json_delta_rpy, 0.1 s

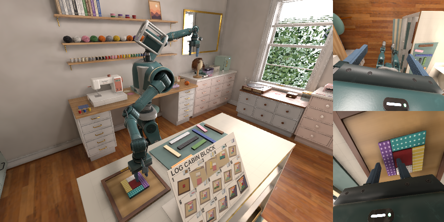R -232 -606 892, 0 2 -100, -97 -23 0, 44. L 513 117 1385, 0 0 -100, 0 -100 0, 110. Base. Camera -339 -1169 1555, 36 82 -45, 91 -41 0

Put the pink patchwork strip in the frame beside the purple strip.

{"right": {"position": {"x": 11.9, "y": 4.8, "z": 5.9}, "rotation": {"roll": 0.0, "pitch": 0.0, "yaw": -0.5}, "grip": 0.42}}
